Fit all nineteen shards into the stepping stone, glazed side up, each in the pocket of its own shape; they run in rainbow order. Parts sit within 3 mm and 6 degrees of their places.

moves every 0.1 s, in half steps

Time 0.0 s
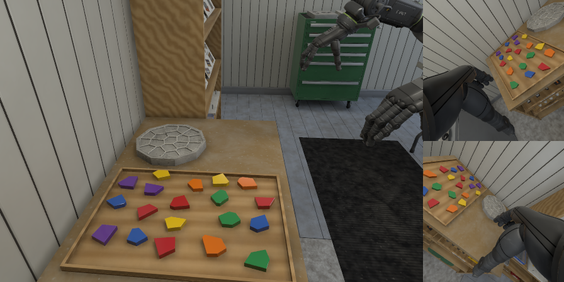C530 R581560460500600500400500509081t513490603i518589604m503590605r489590602l476588586e672537482 L577558356500600500600500491081t513510603i518411604m503410605r489410602l476412586e620505280

R501498498 L501498498
B500497503
B501491512
L502500499 B503482523
B505473535
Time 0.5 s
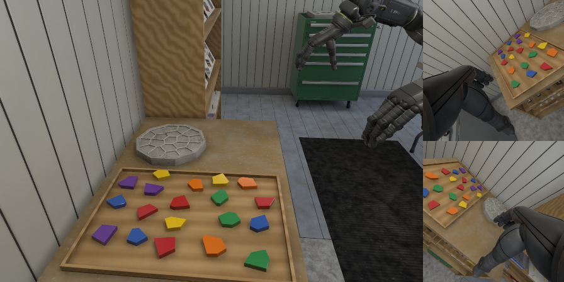C530 R576560460500600500400500505081t513490603i518589604m503590605r489590602l476588586e668537486 L576558355500600500600500496081t513510603i518411604m503410605r489410602l476412586e623505282

R502502506 B506464546
B507455557
B509449564
B510445569
B511442574
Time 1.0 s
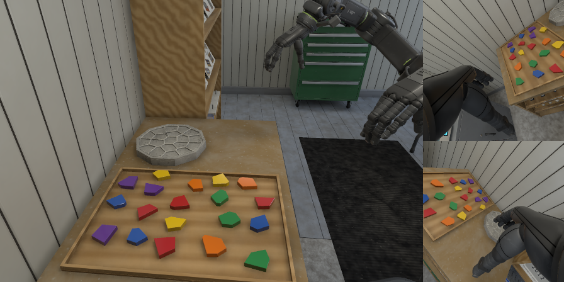C530 R555560461500600500401500484081t513490603i518589604m503590605r489590602l476588586e639541506 L577558359500600500599500516081t513510603i518411604m503410605r489410602l476412586e637504298

B512440578
B513439580
B513439579
B512441576
B511444572
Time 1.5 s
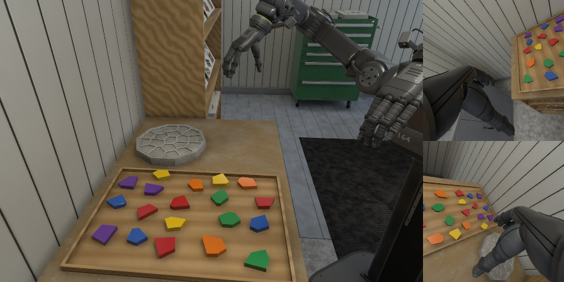C530 R524560452501600500410501457081t513490603i518589604m503590605r489590602l476588586e592540520 L574558361500600500590500543081t513510603i518411604m503410605r489410602l476412586e650504320

B510448567
B508453560
R527492498 B506461550
R518494490 B504470539
B503478528
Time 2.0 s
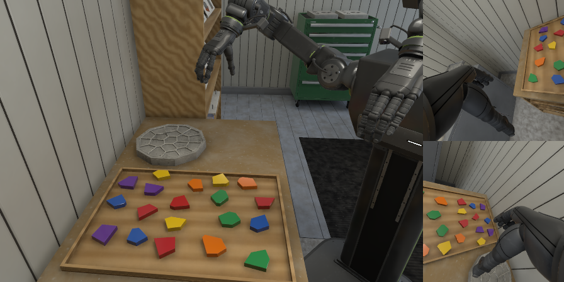C530 R505560443500600500421500438081t513490603i518589604m503590605r489590602l476588586e558537521 L573558364500600500578500562081t513510603i518411604m503410605r489410602l476412586e659506336

B502487517
R501500496
hold
hold
hold
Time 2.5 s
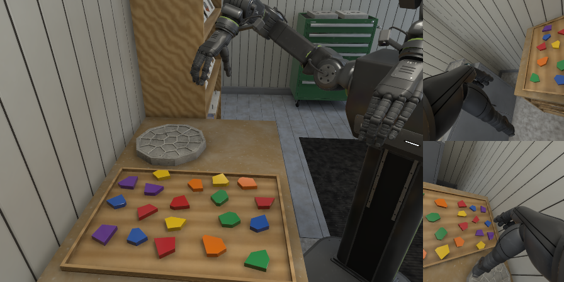C530 R503560440500600500423500437081t513490603i518589604m503590605r489590602l476588586e553537521 L573558363500600500577500563081t513510603i518411604m503410605r489410602l476412586e660506338

L500502500
hold
hold
hold
hold
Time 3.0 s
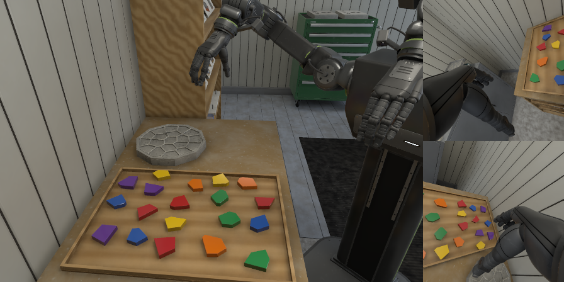C530 R502560440500600500423500437081t513490603i518589604m503590605r489590602l476588586e553537521 L572558363500600500577500563081t513510603i518411604m503410605r489410602l476412586e659506338

hold
hold
hold
Rm500498500
Ri498500500m500483498r500489501l500497502
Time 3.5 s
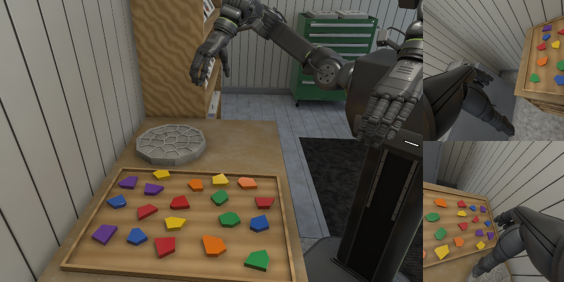C530 R502560440500600500423500437081t513490603i518589604m503588605r489590602l476588586e553537521 L572558363500600500577500563081t513510603i518411604m503410605r489410602l476412586e659506338

Ri496500500m500460486r500467495l501480506
Ri496500500m501452466r501448474l505453495
R504502501i497500500m502465461r502456458l506448471
Rm502485471r502477459l504466461
Rm501497487r500495477
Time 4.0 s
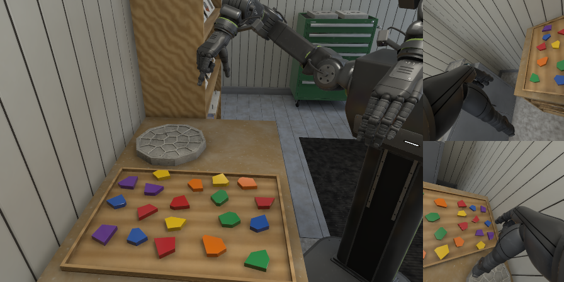C530 R502560440500600500423500437060t513490603i513589604m505537565r491533560l482531559e553537521 L572558363500600500577500563081t513510603i518411604m503410605r489410602l476412586e659506338

Rr500500492l500501488
Rr500500498l500501496
R506500498498502499500r501500499l500501497
R506502494492504494500l501500498
R507502488479510486500r500500499e492512500
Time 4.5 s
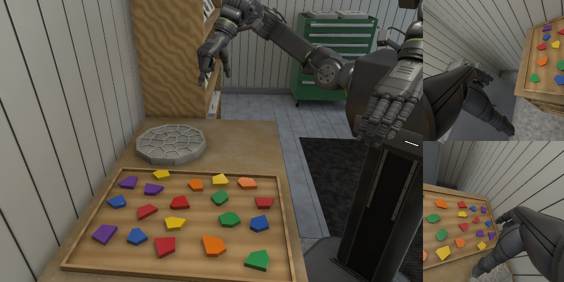C530 R502560440501600499422500437061t513489603i513589604m505537563r492534556l482533551e553537521 L572558363500600500577500563081t513510603i518411604m503410605r489410602l476412586e659506338

R508504479463518476500e493520504
R512502469447526462500e495530510
R513498460432536448500e491542511
R510490451417544433500e489548512
R504476446405550416500e485558511
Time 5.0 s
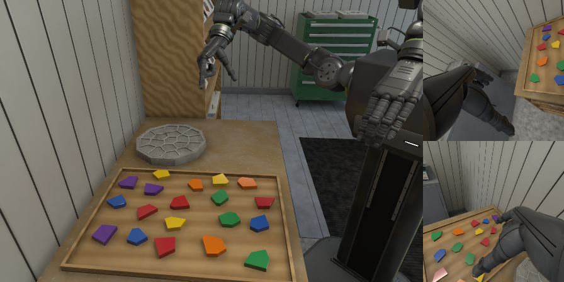C530 R504559431528583453410506456061t513489603i513589604m505537563r492534555l482533550e553543523 L572558363500600500577500563081t513510603i518411604m503410605r489410602l476412586e659506338

R493462444393554397500e480568508
R479448446385558378500e473576502
R458440452381558357500e467584495
R436440461377556339500e457586484
R412450471376550320500e450588473
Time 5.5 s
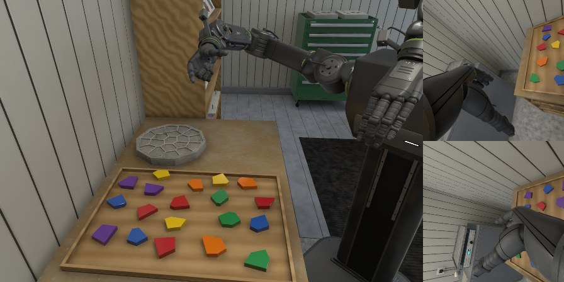C530 R498546419535495407423555468061t513489603i513589604m505537563r492534555l482533550e550555525 L572558363500600500577500563081t513510603i518411604m503410605r489410602l476412586e659506338

R390472475376544306500e446590460
R377508475378538295500e441580449 Le475498506
R374548470381532288500e436570440
R383588454386528284500e434554428
R402624438392528284500e433536418
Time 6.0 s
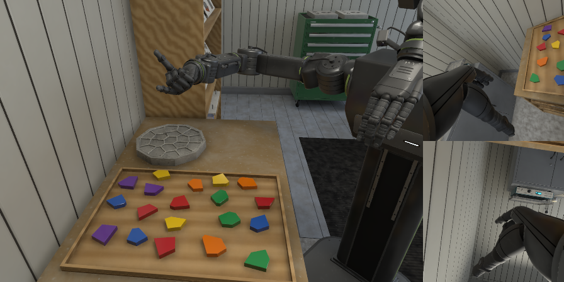C530 R467549414430445454518548414061t513489603i513589604m505537563r492534555l482533550e539569516 L572558363500600500577500563081t513510603i518411604m503410605r489410602l476412586e659506338

R430652427399532288500e436520413
R463668421409540298500e439502410
R494672426419550311500e445486410
R521662439430560327500e453472414
R537646457440570345500e460460418 Le472492504
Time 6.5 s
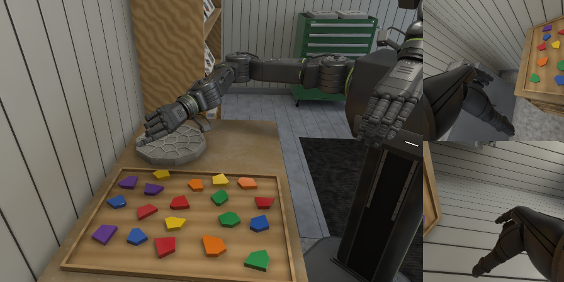C530 R460587401417554487493466406061t513489603i513589604m505537563r492534555l482533550e528570499 L572558363500600500577500564081t513510603i518411604m503410605r489410602l476412586e659506338

R545626476450580365500e468454424 Le472496504
R546606494460586385500e476450430
R542584508470590402500e481450437 Le475502508
R538564522475590420500e487452443
R532546530483588436500e491452450
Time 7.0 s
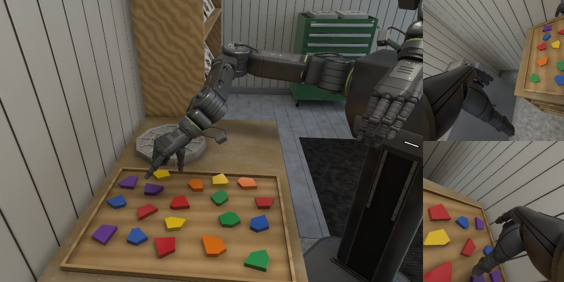C530 R470608401475597500420479444061t513489603i513589604m505537563r492534555l482533550e524559487 L572558363500600500577500564081t513510603i518411604m503410605r489410602l476412586e660506339

R528534535487582452500e495456456
R521522535491572463500e497462461
R516514533494562475500e498470467
R513508528497550482500e498480473
R510504520498534488500e497490478
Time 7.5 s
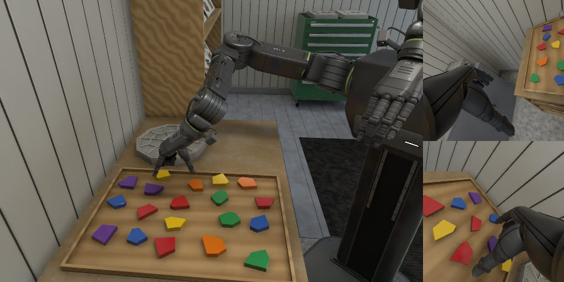C530 R474613408498600500401498488061t513489603i513589604m505537563r492534555l482533550e524551482 L572558363500600500577500563081t513510603i518411604m503410605r489410602l476412586e659506339

R508502512500520494500
hold
hold
hold
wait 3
R508500500
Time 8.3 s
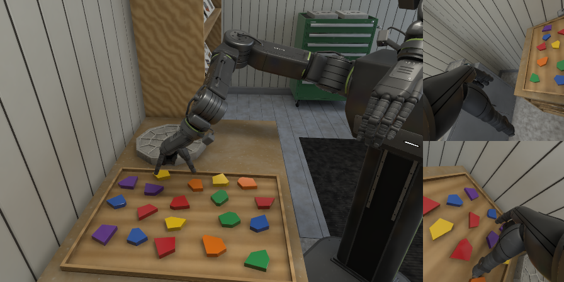C530 R474613409500600500400500494061t513489603i513589604m505537563r492534555l482533550e524550481 L572558363500600500577500563081t513510603i518411604m503410605r489410602l476412586e659506339

hold
hold
hold
R504502499t500502500i500499500
R506506498t500505501i500496501
R505518496t500505501i500494501
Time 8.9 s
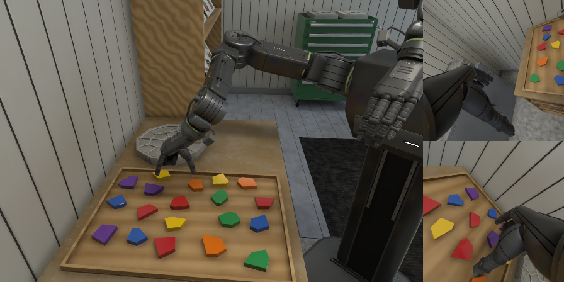C530 R475613409500600500400500494056t513493604i513586604m505537563r492534555l482533550e524550481 L572558363500600500577500563081t513510603i518411604m503410605r489410602l476412586e659506339

R507532496t500505501i500495501
R509552495t500511502i500489502m500500499r500500499l500500499
R508564493t500503500i500497500r500501500
R508570493t500505501i500494501e488548481
R509566495t500512501i500488501m500500498r500501498l500500498
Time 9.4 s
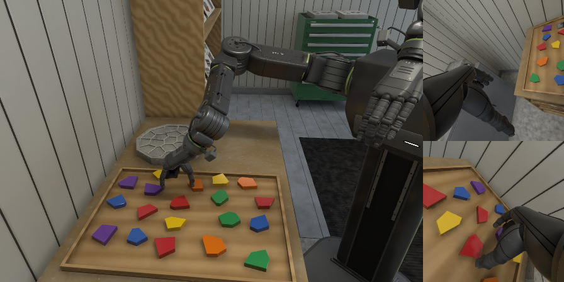C530 R475625407500600500400500494044t513500605i513577606m505537562r492534555l482533550e523554478 L572558363500600500577500563081t513510603i518411604m503410605r489410602l476412586e659506339

R508552498t500499500i500502500m500500501r500500501l500500501
R508536498t500496499m500500501r500499501l500500501
R506520498
hold
hold
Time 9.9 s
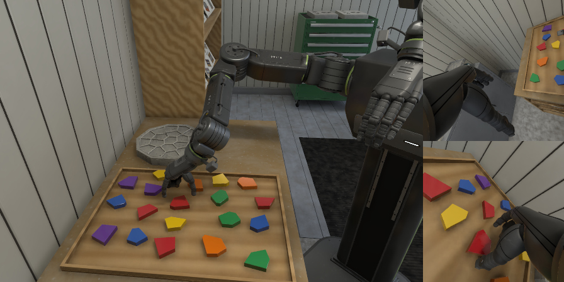C530 R476631407500600500400500494047t513498605i513580606m505537562r492533556l482533550e522559477 L572558363500600500577500563081t513510603i518411604m503410605r489410602l476412586e659505339

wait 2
R504504501
R504508501500502500500
R502512501
R502514501
R502516501
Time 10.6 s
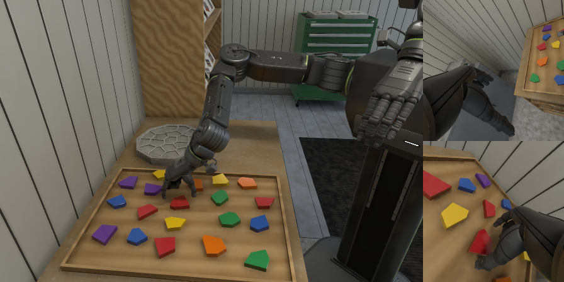C530 R476632407500600500400500495047t513498605i513580606m505537562r492533556l482533550e522559477 L572558363500600500577500563081t513510603i518411604m503410605r489410602l476412586e659505339

R504516501
R504516501
R504514501
R504514501
R504514501
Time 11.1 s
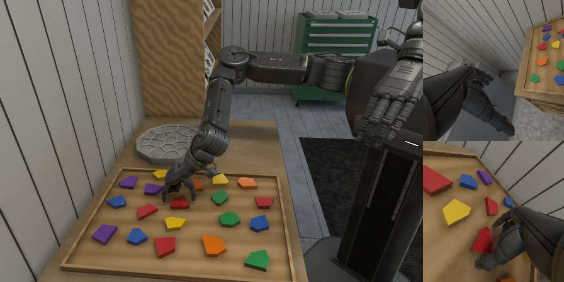C530 R476636407500600500400500495047t513498605i513580606m505537562r492533556l482533550e521561476 L572558363500600500577500563081t513510603i518411604m503410605r489410602l476412586e659505339

R504514501
R504512501
R504510501
R504510501
R504510501
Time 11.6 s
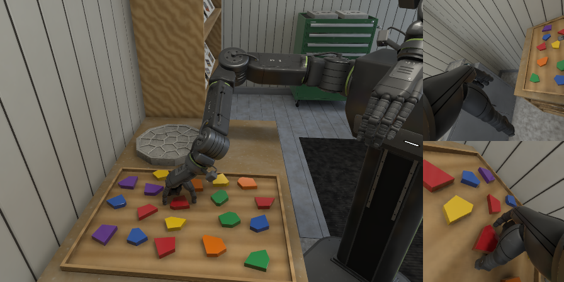C530 R476638407500600500400500495047t513498605i513580606m505537562r492533556l482533550e521562475 L572558363500600500577500563081t513510603i518411604m503410605r489410602l476412586e659505339

R504510501
R504510501
R504500501
Rt500504500i500497500r500500499
Rt500509501i500492501m500500497r500500498l500500498
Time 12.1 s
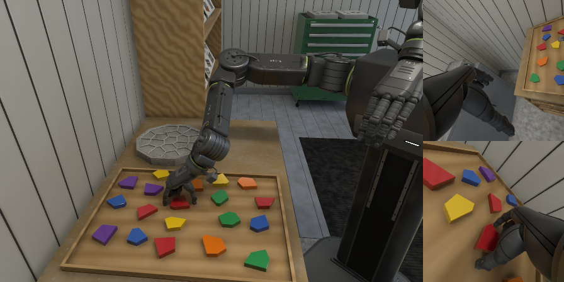C530 R476639407500600500400500495047t513499605i513580606m505537562r492533556l482533550e521563475 L572558363500600500577500563081t513510603i518411604m503410605r489410602l476412586e659505339

Rt500510501i500490501r500500497l501500498
Ri500491501
Rt500505500m500500497r500500497l501501498
Rt500503500
R504500501t500507499i500493499m500500497r500500498l500500498
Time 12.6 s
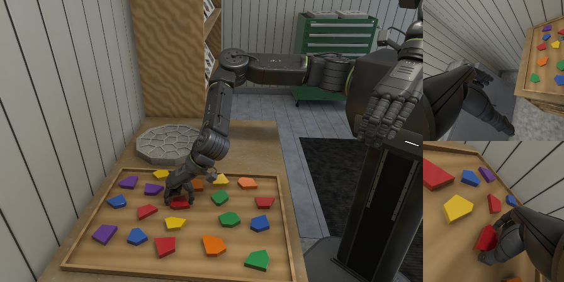C530 R476639407500600500400500495033t513508605i513572607m505537558r492533552l483533547e521563475 L572558363500600500577500563081t513510603i518411604m503410605r489410602l476412586e659505339

R504496501t500508499i500491499m500500497r500500498l500500498
R504494501500502500500t501509499i501491499r500500498
Rt500514497i501486497m500500498r500500498l500500498
R504494499t500514497i501485497m500500498r500501498l500501498
Rt500514497
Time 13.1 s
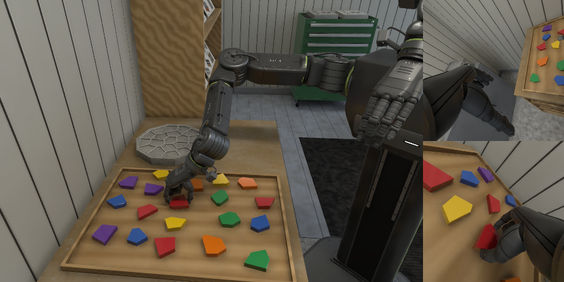C530 R476638407500600500400500496025t513514604i513566605m505537554r492533549l482533544e521562476 L572558363500600500577500563081t513510603i518411604m503410605r489410602l476412586e659505339

Rt501514498m500501498
Rt501510499i501491499r500501499l500501499
Rt501506500i501494500m500501500
Rm500500501l500500501
Rm500500502r500501501
Rt500507499
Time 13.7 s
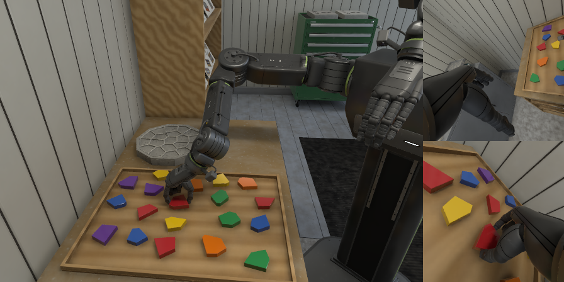C530 R476638407500600500400500496026t513513605i513566606m505538554r492535548l482534544e521562475 L572558363500600500577500563081t513510603i518411604m503410605r489410602l476412586e659505339

hold
hold
R504488501
R505474503
R501456510500504500500
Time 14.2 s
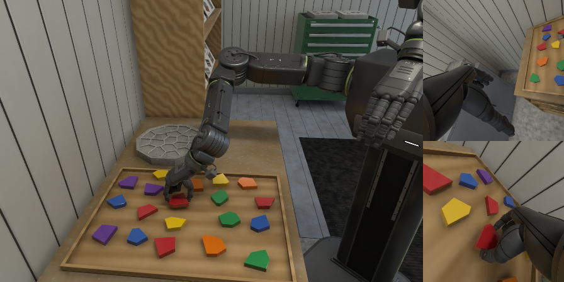C530 R476635407500600500400500496026t513514605i513566606m505538555r492536549l482534544e521562476 L572558363500600500577500563081t513510603i518411604m503410605r489410602l476412586e659505339

R494444523500508500500
R482442545500516500500
R469448570499524498500m500499501e509486535
R457464597499534498500t501509499i501491499
R446480617500542500500t501510498i501490498m500500499r499500499l500500499
